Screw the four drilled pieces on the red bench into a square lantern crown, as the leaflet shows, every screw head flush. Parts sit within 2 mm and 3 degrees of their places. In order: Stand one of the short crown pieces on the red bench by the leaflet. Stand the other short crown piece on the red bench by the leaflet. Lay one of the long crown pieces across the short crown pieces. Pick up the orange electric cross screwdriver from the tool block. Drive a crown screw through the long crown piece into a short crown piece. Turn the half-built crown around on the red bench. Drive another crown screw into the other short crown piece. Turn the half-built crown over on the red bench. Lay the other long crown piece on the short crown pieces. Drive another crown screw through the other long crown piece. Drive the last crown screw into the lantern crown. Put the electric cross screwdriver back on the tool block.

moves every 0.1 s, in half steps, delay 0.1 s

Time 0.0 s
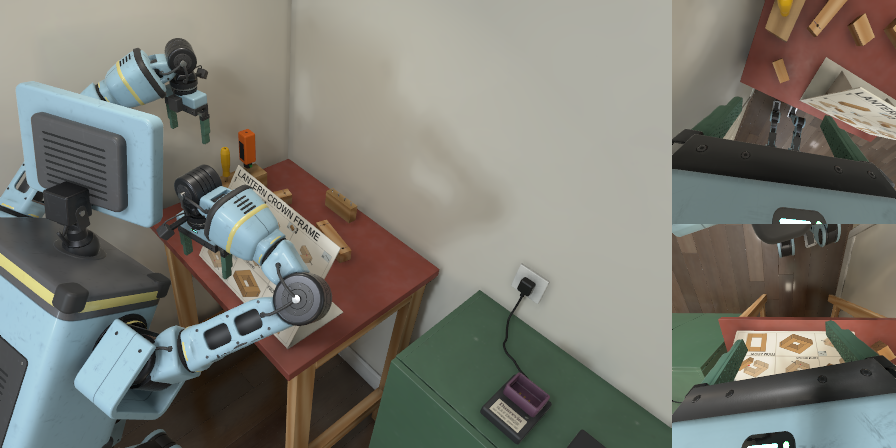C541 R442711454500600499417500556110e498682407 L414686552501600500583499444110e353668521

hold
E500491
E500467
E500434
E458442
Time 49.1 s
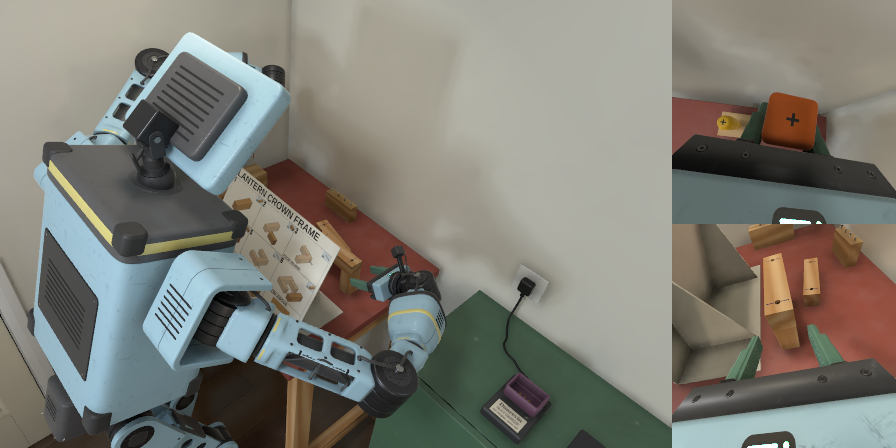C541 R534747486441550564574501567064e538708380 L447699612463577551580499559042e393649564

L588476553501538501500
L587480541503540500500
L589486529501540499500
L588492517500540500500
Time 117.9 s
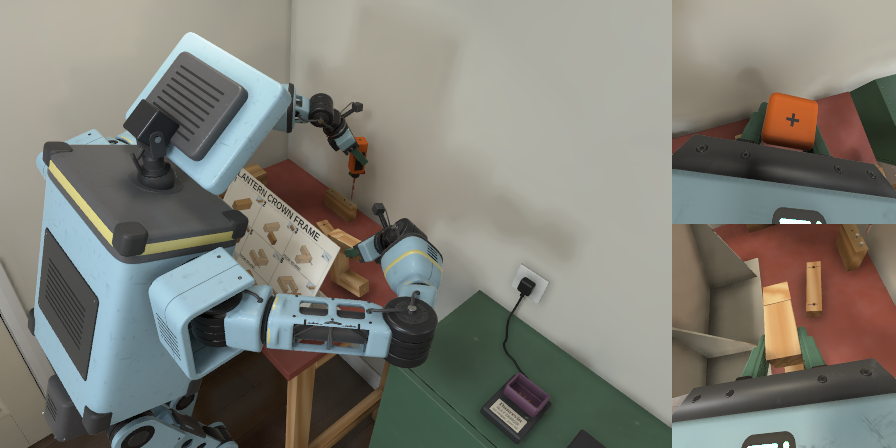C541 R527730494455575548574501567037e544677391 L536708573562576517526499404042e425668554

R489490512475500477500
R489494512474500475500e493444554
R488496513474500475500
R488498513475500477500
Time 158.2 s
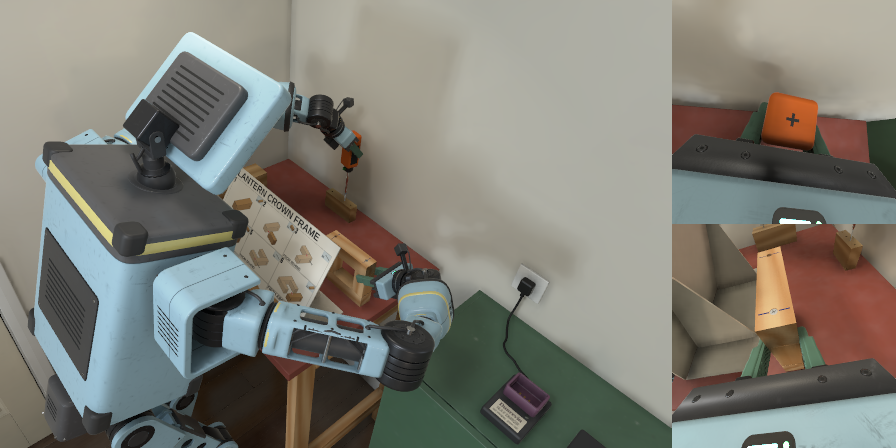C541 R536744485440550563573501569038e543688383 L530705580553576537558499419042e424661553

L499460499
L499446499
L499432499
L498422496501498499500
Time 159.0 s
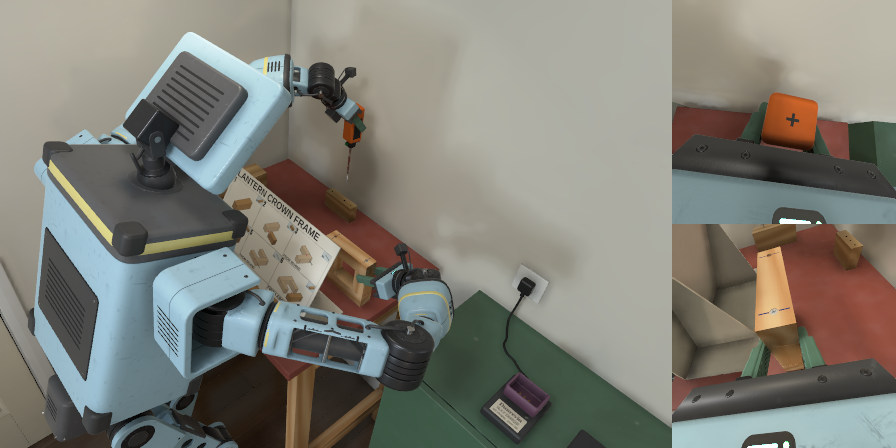C541 R536744485440550562572501569038e543688383 L529682573552576539561499421042e424648548

L484484400499486501500
L484484400499486501500
L486486399500486500500
L486484399500486500500
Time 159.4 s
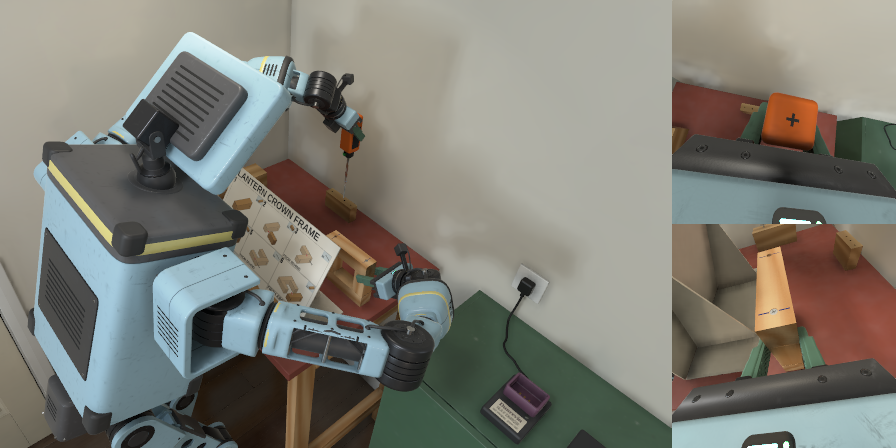C541 R536744485440550562573501569038e543688383 L526678554548576544568499427042e424642544

L484484397499484501500
L484484397499484501500
L486486399500486500500
L485486403500486500500
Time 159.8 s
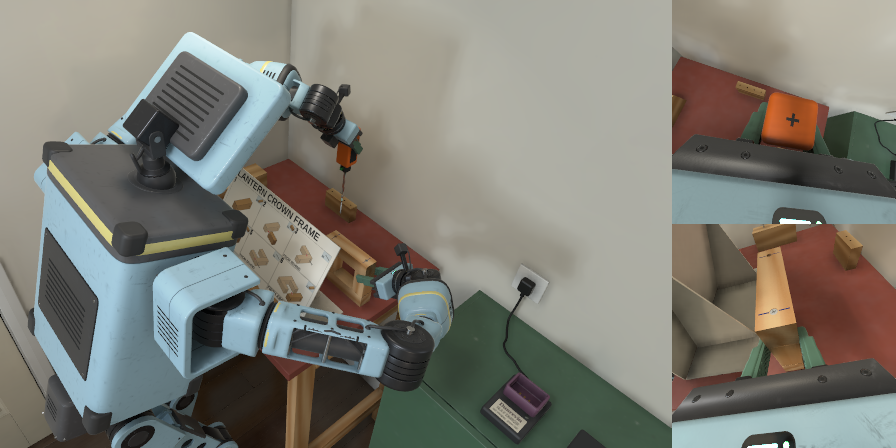C541 R536744485440550563573501569038e543688383 L523675529542576549577499436042e430634532

L485488408501488501500
L489488427500490500500
L493490449500492500500
L495494476
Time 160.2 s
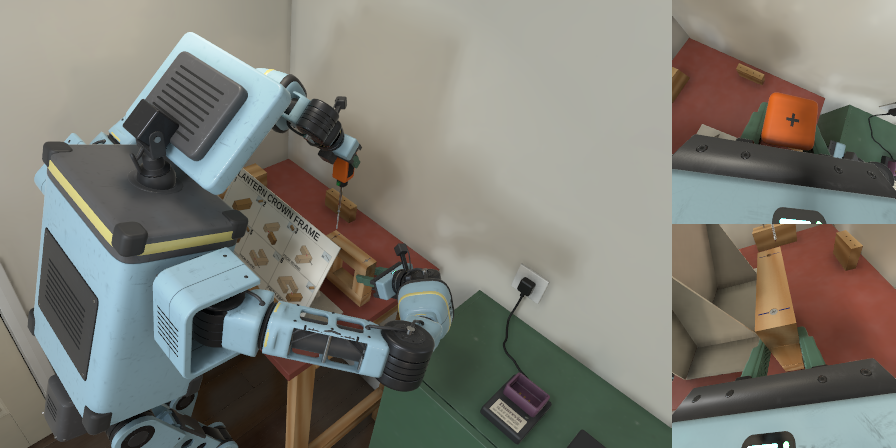C541 R536744485440550563573501569038e543688383 L520673513538576553582499442042e433631524

hold
L500500500
hold
L500500500
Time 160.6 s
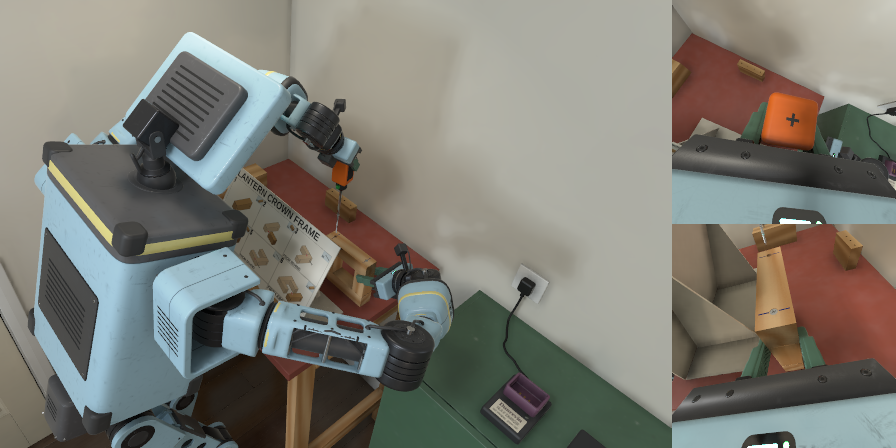C541 R536744485440550563573501569038e543688383 L520673510537576553583499444042e434630522

L500510500
L500524500
L500534500
L500538500e504510504
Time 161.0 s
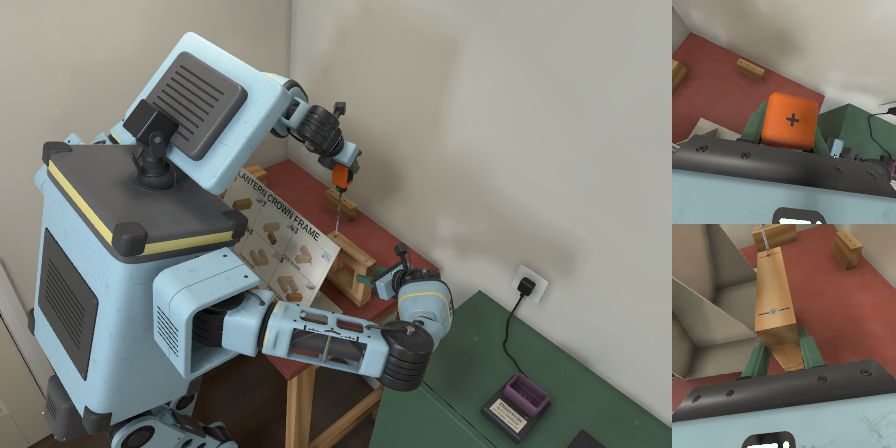C541 R536744485440550563573501569038e543688383 L520675510537576553583499444042e435631522

L500538500e504510504
L499538499e504510504
L500530500
L500524500
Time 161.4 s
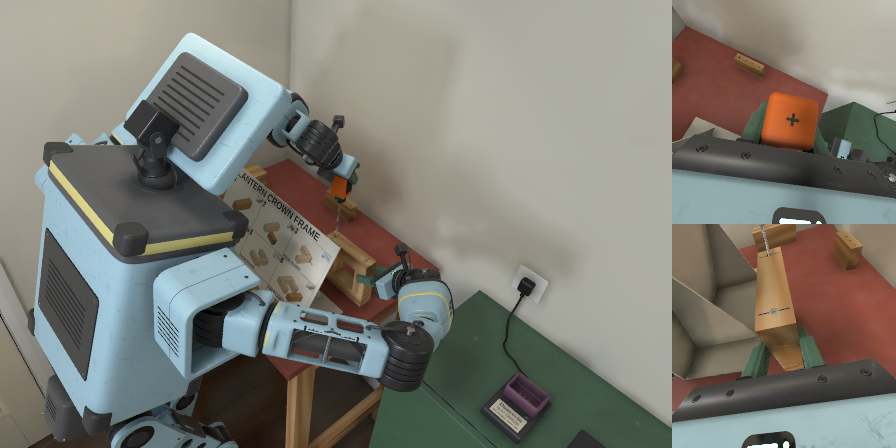C541 R536744485440550563573501569038e543689382 L520685510537576553583499444042e436634523

L501518501
L503524503
L504526504
hold
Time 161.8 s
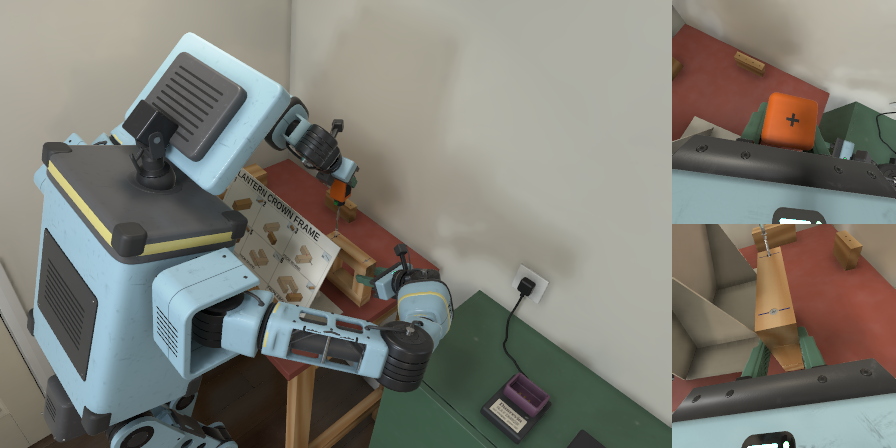C541 R536744484440550563573501568038e543689383 L520685510537576554583500444042e436634523

hold
hold
hold
hold
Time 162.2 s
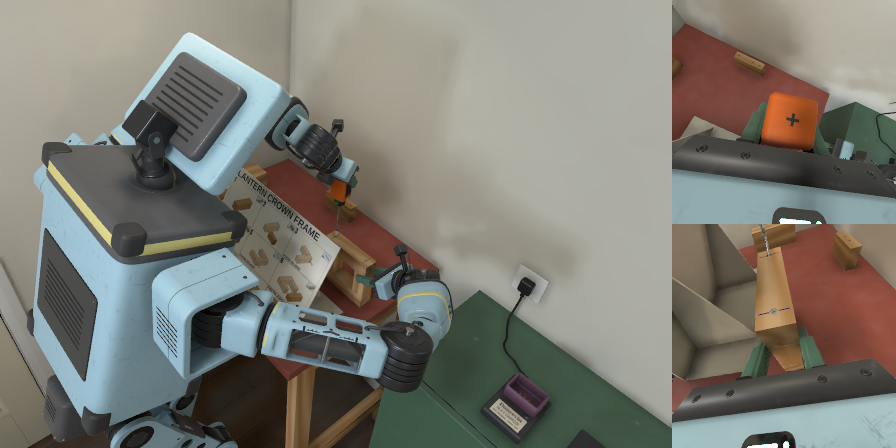C541 R536744484440550563573501568038e543689382 L520686510537576553583499444042e437635524

L504526504500502500500
L503530506
hold
L504530504
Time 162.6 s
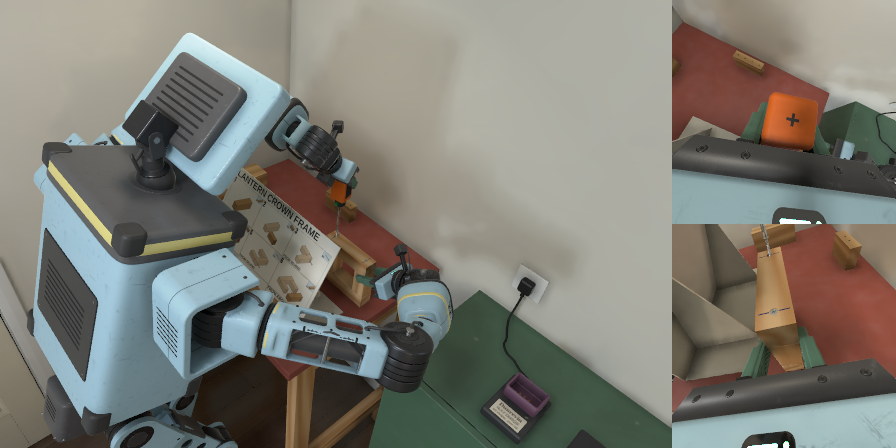C541 R536744484441550563573501568038e543689382 L520686510537576553583499444042e436635524

L504530504
L504530504
L504530504
hold
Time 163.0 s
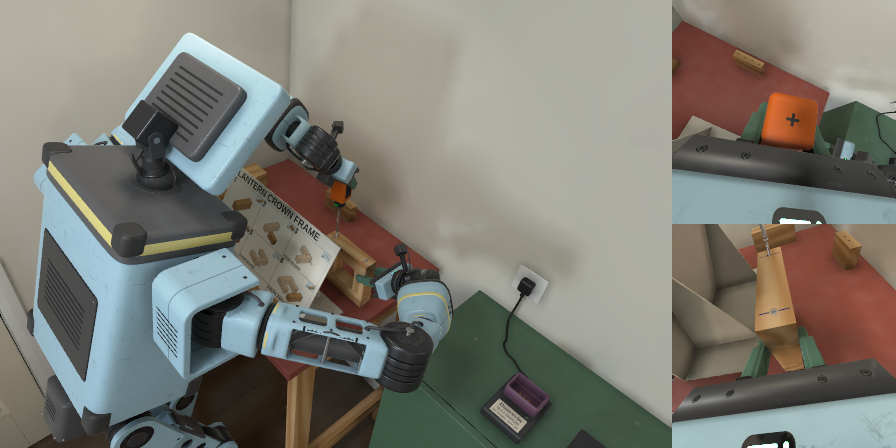C541 R536744484441550563573501568038e543689382 L520687510537576553583499444042e437635524

L506530505
hold
L504528504
hold
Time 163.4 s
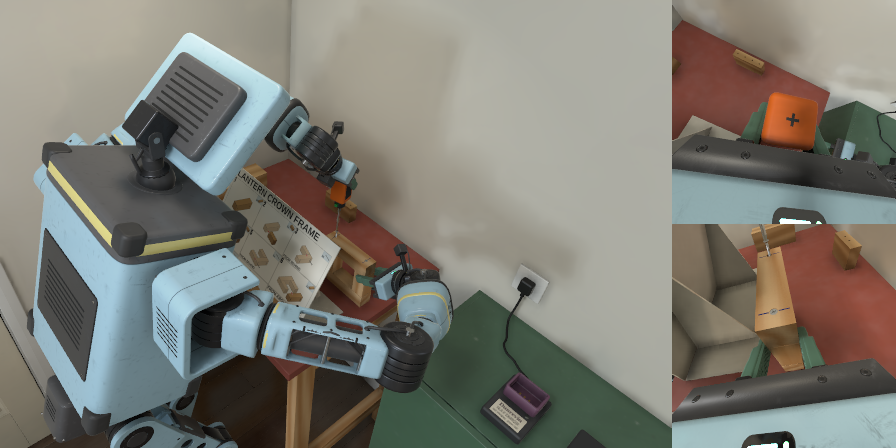C541 R536744484441550563573501568038e543689382 L520687510537577553583499444042e437636524

hold
L504530504
L504534504
L504536504
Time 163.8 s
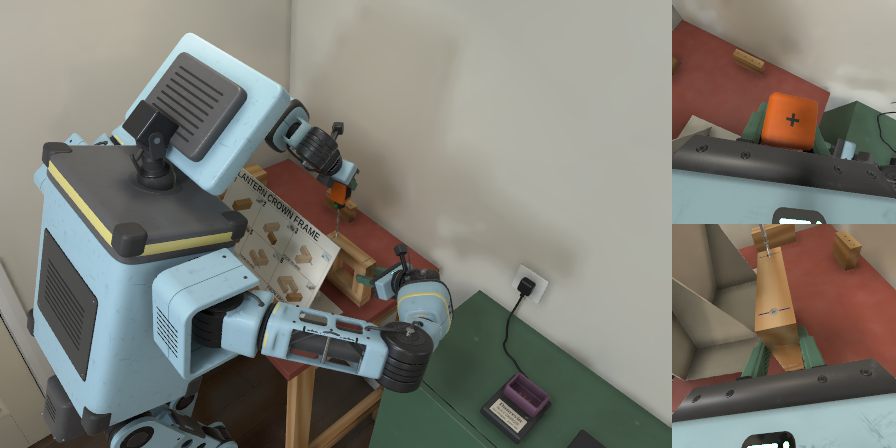C541 R536744484441550563573501568038e543689382 L520688510537577553583499444042e437636524

hold
L506536505
hold
L506536505
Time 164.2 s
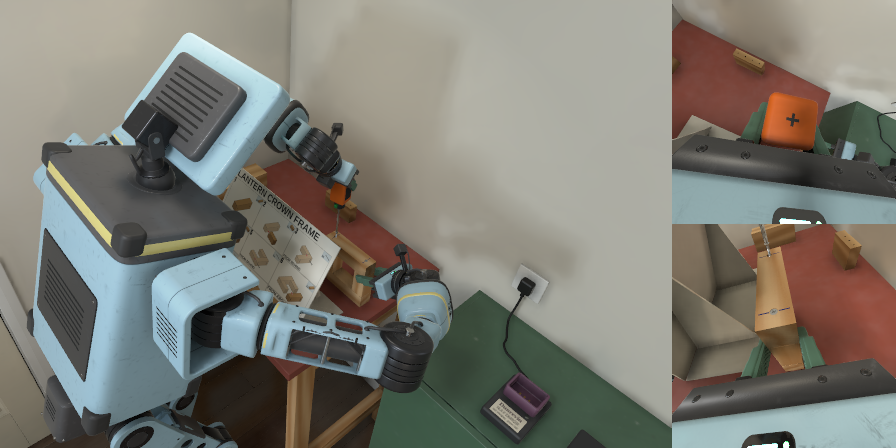C541 R535744484441550563573501568038e543689382 L520688510537576553583499444042e437636524

hold
L506536505
hold
L506536505
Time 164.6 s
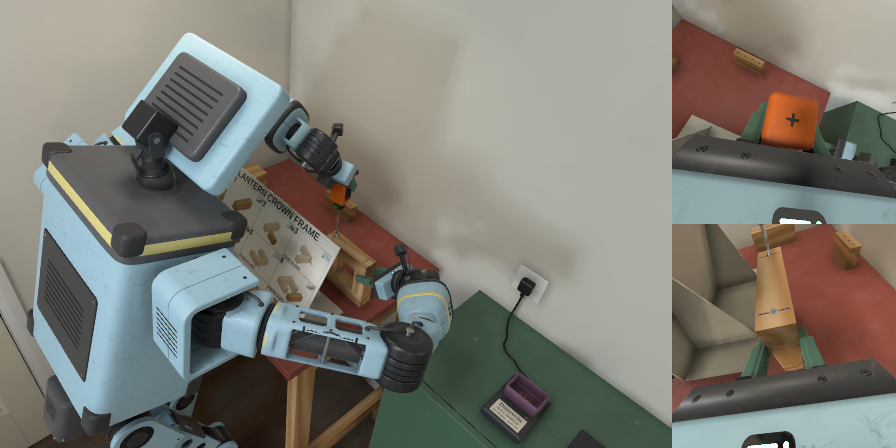C541 R535744484441550563573501568038e543689382 L520688510537577553583499444042e437636524

L504536504
L504536504
L506536505
L506536505
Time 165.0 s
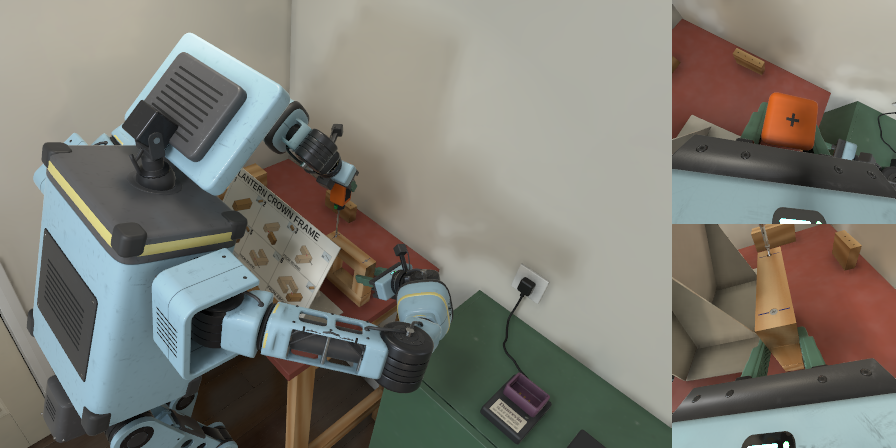C541 R535744484441550563573501568038e543689382 L520689510537576553583499445042e437636524

L506536505
hold
hold
hold
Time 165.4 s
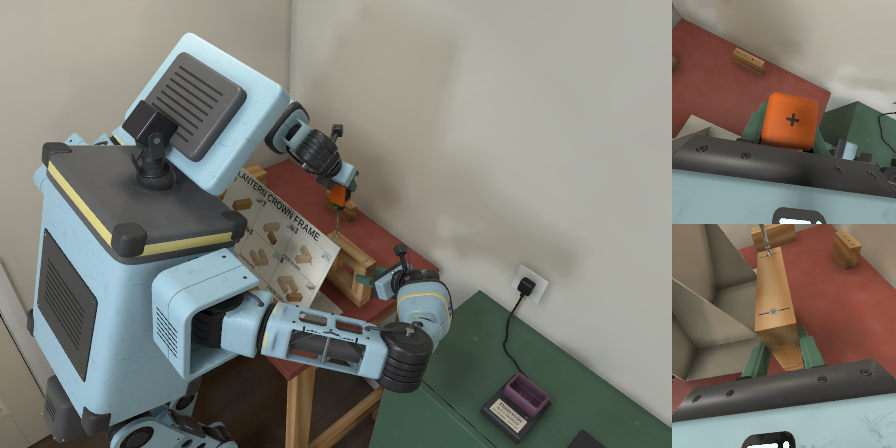C541 R535744484441550563573501568038e543689382 L520689510537577553583499445042e437636524

hold
hold
L504534504
L504534504
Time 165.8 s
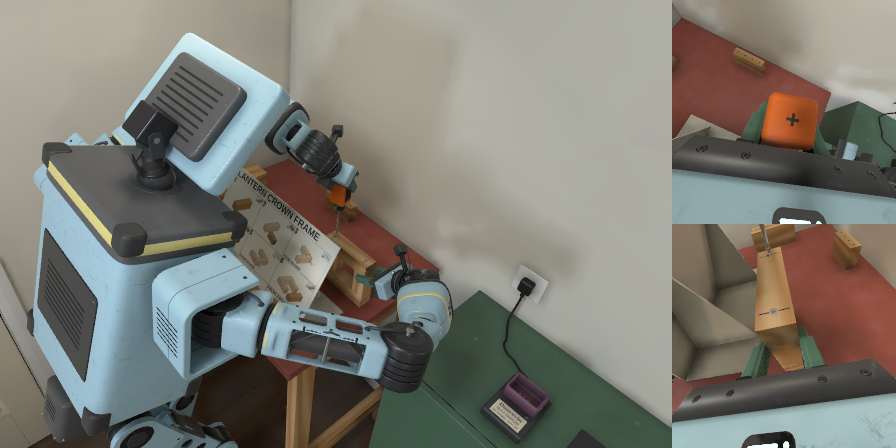C541 R535744484441550563573501568038e543689382 L520689511536577553583499445042e437636524

L504536504
hold
hold
L507536504
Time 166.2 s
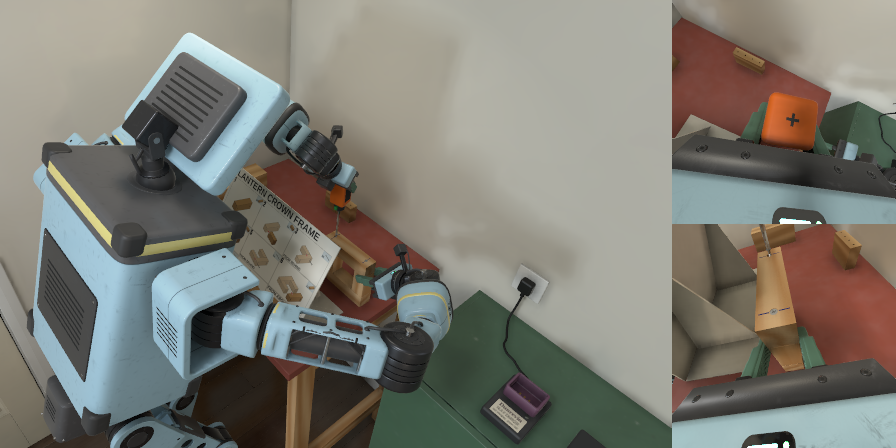C541 R535744484441550563573501568038e543689382 L520690510537576553583499445042e437636524

hold
L504536504
L504536504
hold
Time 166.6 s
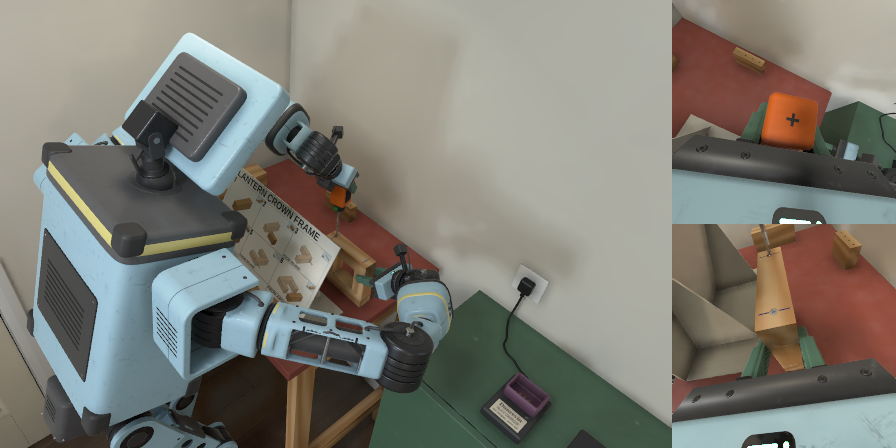C541 R535744484441550563573501568038e543689382 L520690510536576553583499445042e437637524

L506538505
hold
L504538504
hold
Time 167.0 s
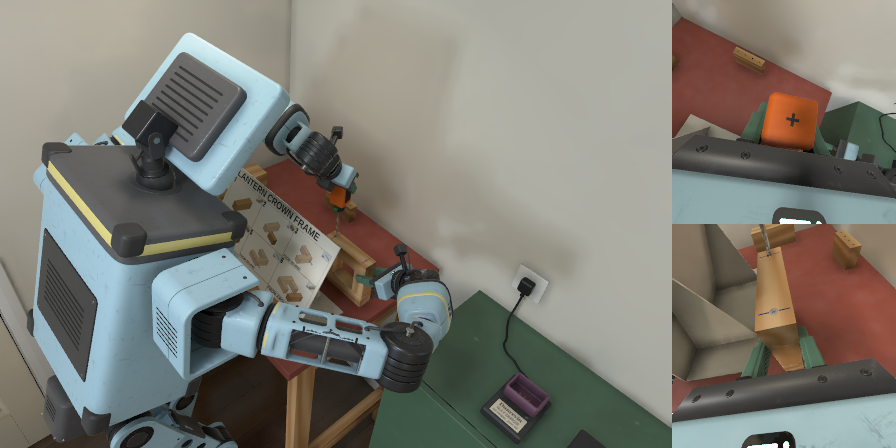C541 R535744484441550563573501568038e543689382 L520690511536576553583499445042e437637524

hold
L507538504
hold
hold
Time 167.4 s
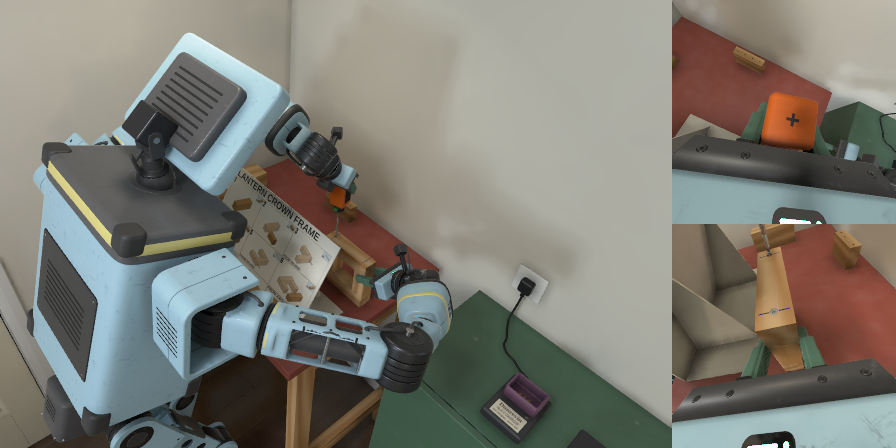C541 R535744484441550563574501568038e543689382 L520690510536576553584499445042e438637524

hold
hold
hold
hold
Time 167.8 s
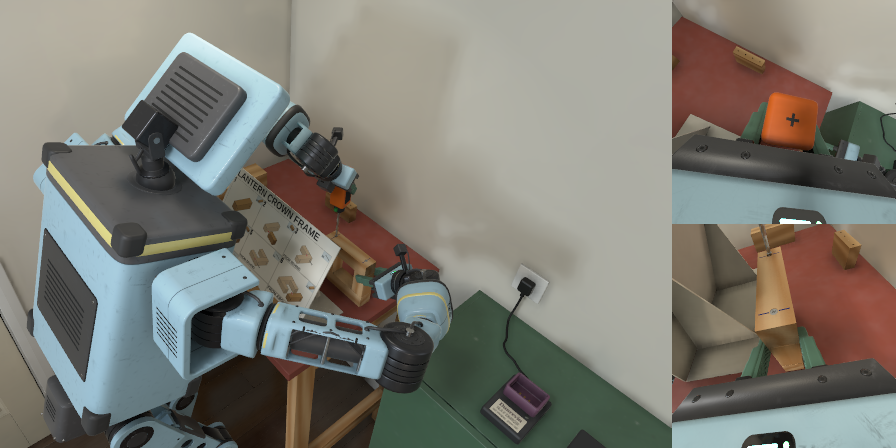C541 R535744484441550563574501568038e543688382 L520691510536576553583499445042e438637524

hold
L504534504
hold
hold
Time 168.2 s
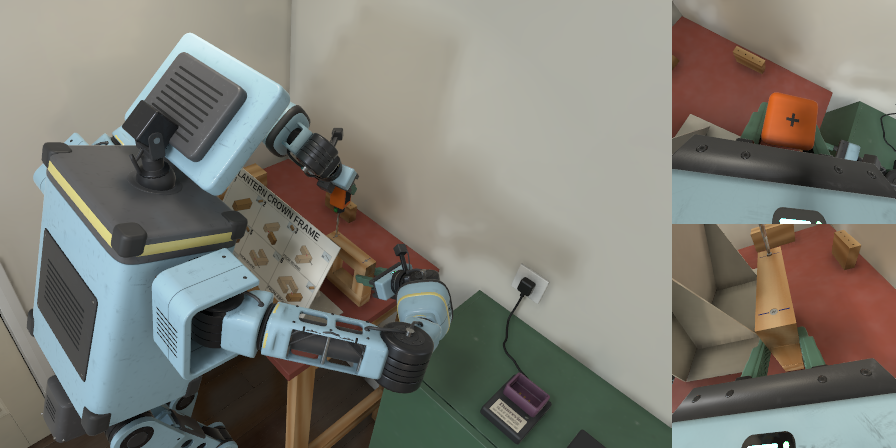C541 R535744484441550563574501568038e543688382 L520691511536576553584499445042e438637524

hold
hold
hold
hold
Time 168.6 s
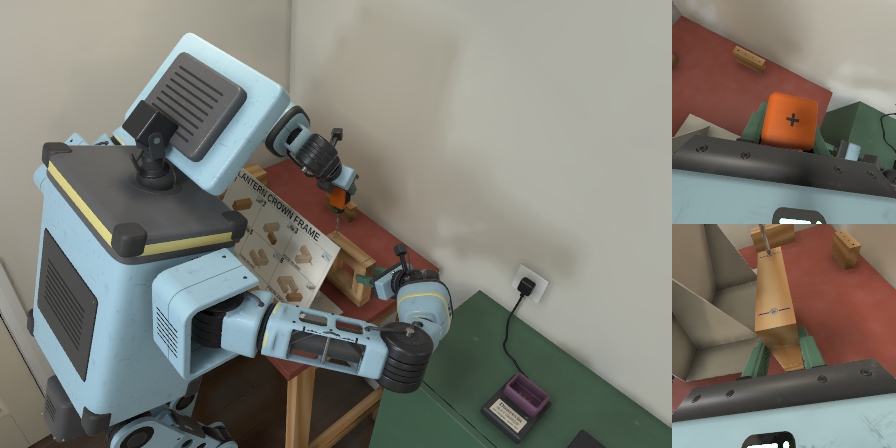C541 R535744484441550563574501568038e543688382 L520691511536576553584499445042e438637524

hold
hold
hold
hold
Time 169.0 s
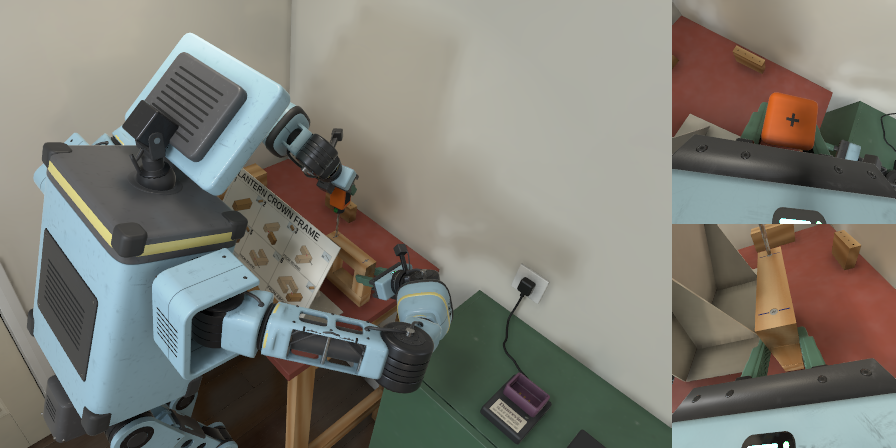C541 R535744484441550563574501568038e543688382 L520692511536576553584499445042e438637524

hold
hold
hold
hold
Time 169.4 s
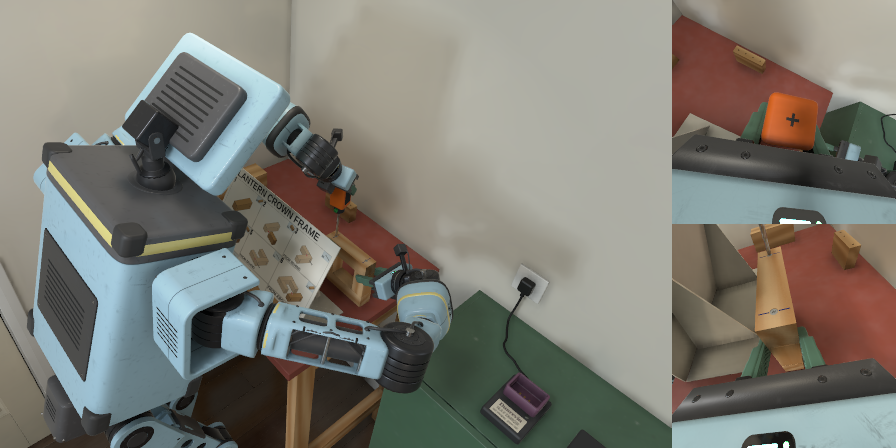C541 R535744484441550563574501568038e543688382 L520692511536576554584499446042e438637524

hold
hold
hold
hold
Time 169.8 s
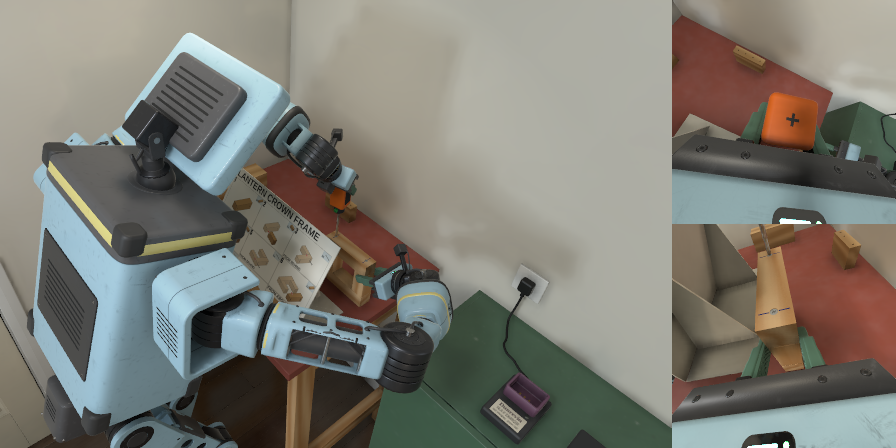C541 R535744484441550563574501568038e543688382 L520692511536576554584499446042e438637524

hold
L504504501501504501500
L499480504500500500500
L482466525500488500500
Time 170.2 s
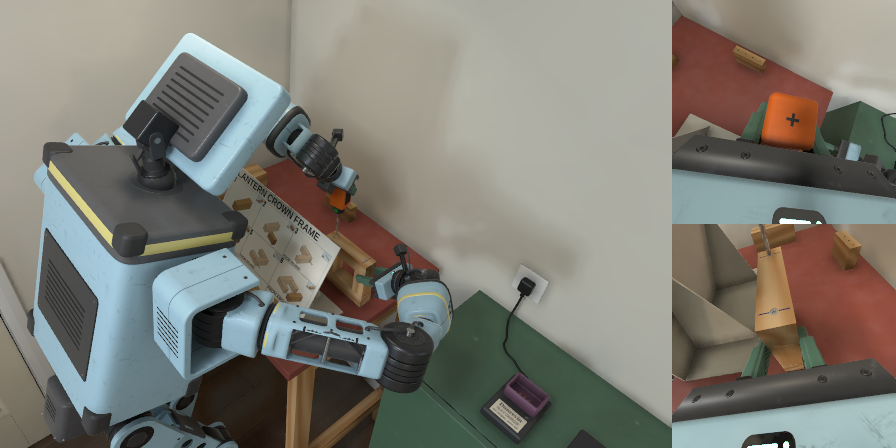C541 R536744485440550563573501569038e543689382 L520691511536577553584499445042e437637524

L460464545500476500500
L445486561500468500500
R499500499500500500527 L440506572500464500500
R500502500 L439520580501462501500e471496533
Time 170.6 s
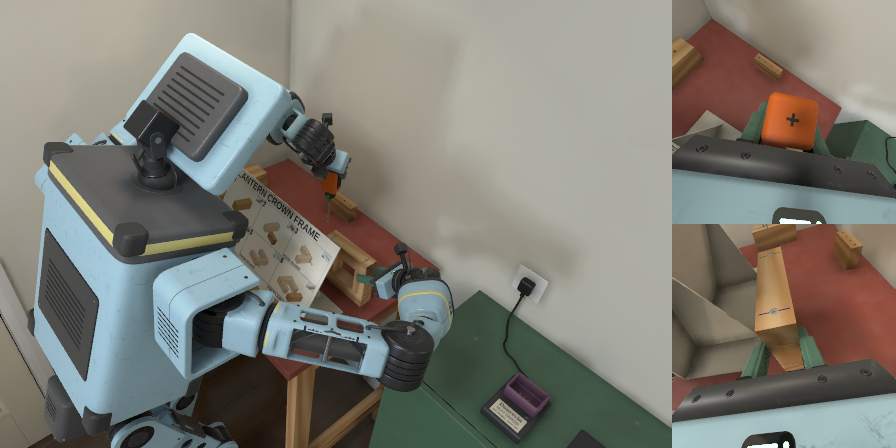C541 R536744485440551562572501569038e543688382 L510687523524577560593499464042e432634530

R500502500 L434522581501462501500e471500536
L432520581500462500500e467502541
L429520584499462501500e463504542
L430522585499462501500e463508542
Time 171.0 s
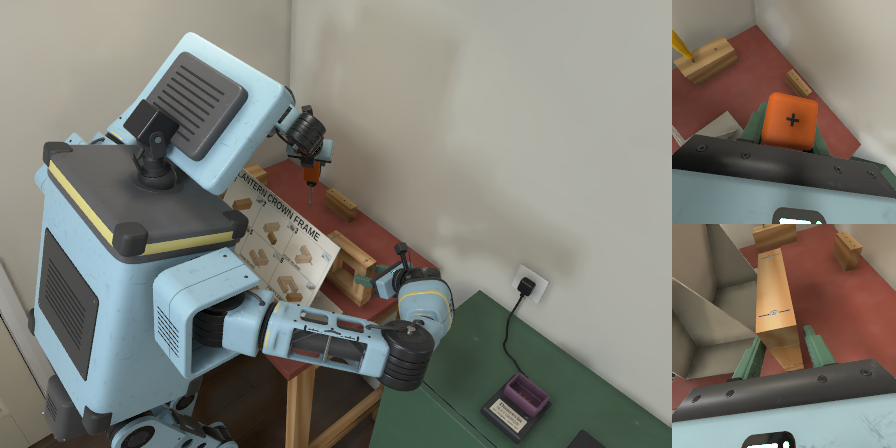C541 R536743485440550562572501569061e543688383 L497691539509576564599499488042e426634536

R503502497 L430522585500462500500e463512542
R512486487 L430520585500462500500e460510539
R523474472499502501500 L429522584499464501500e463512536
R537458458 L429520581500464500500
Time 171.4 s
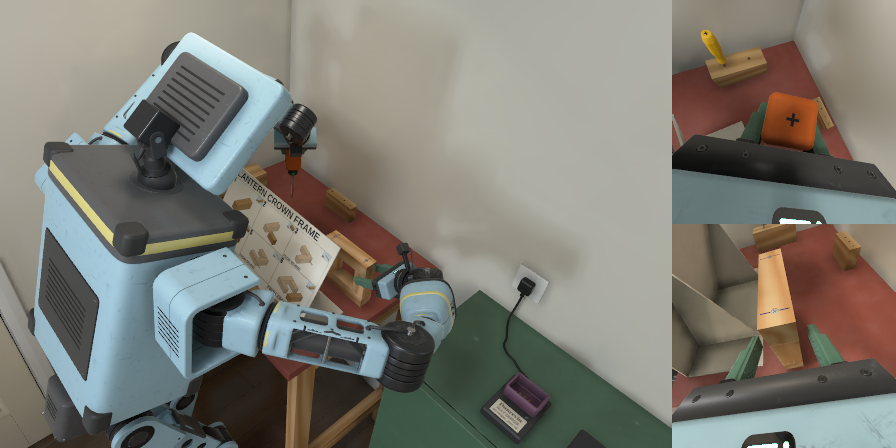C541 R538741482440550563573501568065e543687380 L480696560488577563598499520042e415636547

R544446448500502500500 L429520581500464500500
R544436451 L430522583501462501500
R538432456 L432520581501462501500
R530442468e495474482 L433520580500464500500
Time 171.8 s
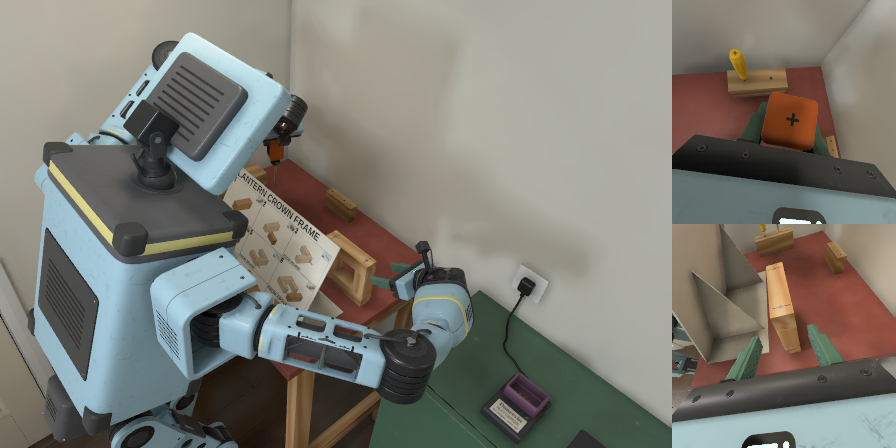C541 R548727472441550563574501568065e541682372 L465701577471577557589499546042e407640555

R521460478 L433520580500462500500
R511480488 L434518578500462500500
R504496496 L436520574500464500500
L440518570501464501500
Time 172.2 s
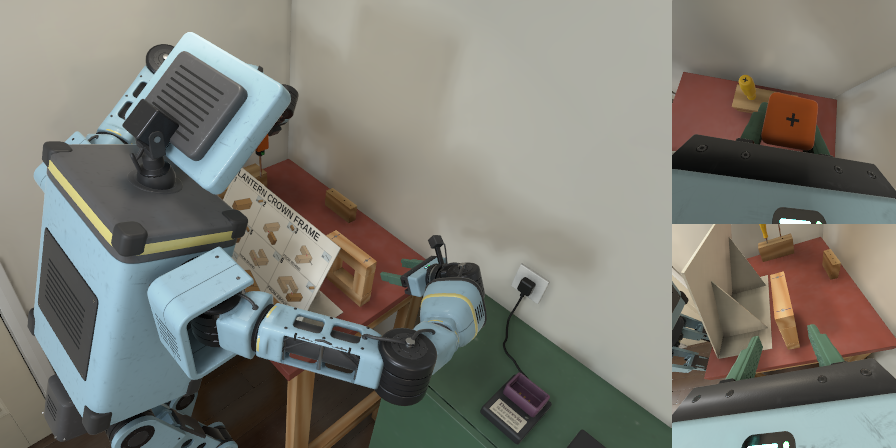C541 R551722469441550563574501568065e541679371 L452705592458577548575500567042e402644559

L445516564501466501500e489520512
L457512548500472500500e495516509
L473506532500480500500e497508503
L488500516e499504501
